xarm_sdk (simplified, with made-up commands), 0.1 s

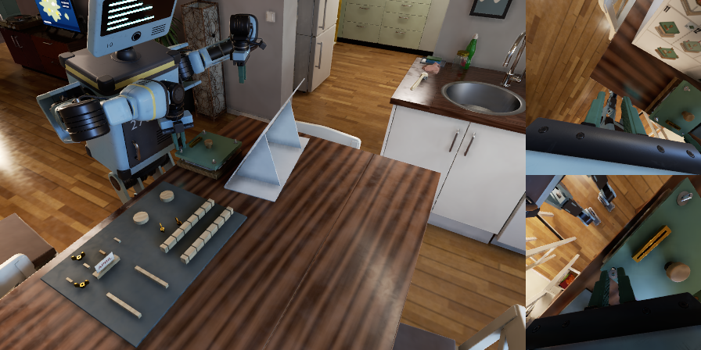R 286 -44 91, 0 0 -100, 47 88 0, 15. L 290 334 217, 1 -1 -100, 44 -90 1, 29. Base. Camera 1129 -713 780, -45 64 -63, 82 57 0
right.set_servo_cartesian([286.4, -43.5, 91.2, 180.0, 0.1, 152.0])
right.set_gripper_position(115)
left.set_servo_cartesian([290.0, 333.7, 216.9, 179.4, -0.2, 26.3])
left.set_gripper_position(222)
base.move(0.0, 0.0, 0.0)

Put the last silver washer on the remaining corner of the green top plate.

right.set_servo_cartesian([286.3, -43.6, 84.8, 180.0, 0.0, 152.1])
right.set_gripper_position(94)
left.set_servo_cartesian([289.7, 333.6, 217.0, 179.4, -0.2, 26.3])
base.move(0.1, 0.0, 0.0)
